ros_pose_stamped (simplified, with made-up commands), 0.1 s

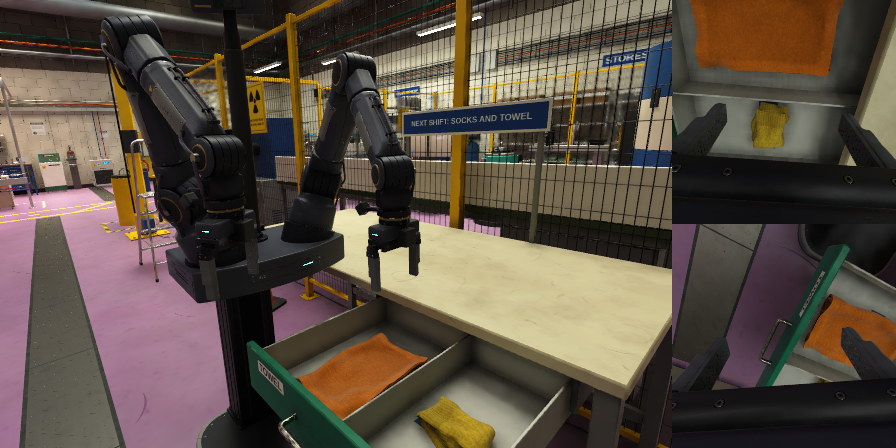R 361 -220 1002, 0 0 -100, -51 86 0, 110. L 470 93 947, 2 0 -100, -1 100 0, 110. Base. Camera 964 -446 1249, -77 59 -24, 62 78 -5
right_pose: {position: {x: 0.3611, y: -0.2198, z: 1.0021}, orientation: {x: -0.267, y: 0.964, z: 0.002, w: 0.001}}
right_gripper: {position: 0.1100}
left_pose: {position: {x: 0.4700, y: 0.0930, z: 0.9474}, orientation: {x: -0.004, y: 1.000, z: 0.001, w: 0.012}}
left_gripper: {position: 0.1100}
base: {forward: 0.0000, left: 0.0000, turn_left: 0.000}

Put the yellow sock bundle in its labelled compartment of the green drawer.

right_pose: {position: {x: 0.3609, y: -0.2197, z: 1.0022}, orientation: {x: -0.267, y: 0.964, z: 0.001, w: 0.001}}
left_pose: {position: {x: 0.4335, y: 0.0992, z: 0.9704}, orientation: {x: -0.008, y: 1.000, z: -0.001, w: 0.002}}
